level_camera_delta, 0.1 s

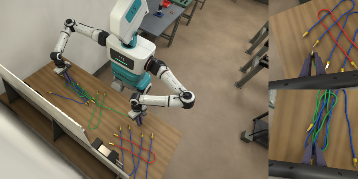R -472 1070 804, 14 99 -9, -56 0 -83, 10. L 137 1025 408, 22 94 -24, -74 0 -67, 13. Base. Camera 1095, 8 82 57, 100 -9 0

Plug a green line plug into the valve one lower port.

R499500501500500500490 L501499499500500500487 B500500500
